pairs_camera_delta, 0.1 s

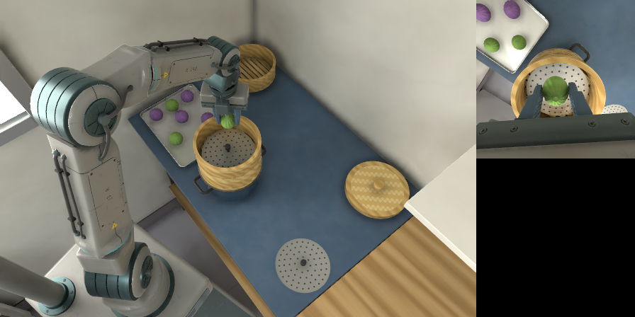R -26 -103 997, 6 51 86, 99 9 -12, 39. Camera 1042, -5 -51 -86

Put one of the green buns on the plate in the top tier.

position x=+1 y=+10 z=+17 grip=-1
